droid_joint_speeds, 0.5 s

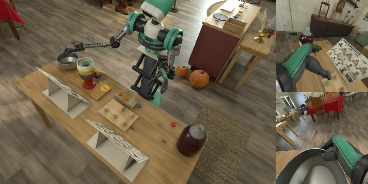R joints 25 26 32 57 -17 -30 96, 542 -708 77, 80 -16 -58, -19 -98 0, 0, tips 15 39 125, 21 51 126, 4 51 126, -13 50 122, -28 51 110. L joints 19 13 8 135 -14 -94 85, 498 353 340, 79 -14 -59, -17 -99 0, 96, tips 15 12 123, 21 -106 124, 4 -106 125, -13 -107 122, -28 -104 102. Torso joints 300. Base. Camera 1267 697 1182, -57 -36 -74, -61 79 9

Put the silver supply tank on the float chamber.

[-0.01, 0.07, 0.01, 0.21, 0.38, -0.32, -0.19, 1.00, 0.005, 0.032, -0.021, -0.002, -0.019, -0.010, 0.001, -0.012, -0.006, 0.002, -0.003, -0.004, 0.000, 0.000, 0.000, 0.00, 0.00, 0.00, 0.00, 0.00, 0.00, 0.00, 0.00, 0.000, 0.000, 0.000, 0.000, 0.000, 0.000, 0.000, 0.000, 0.000, 0.000, 0.000, 0.000, 0.000, 0.000, 0.000, 0.000, 0.000, 0.000, 0.000]
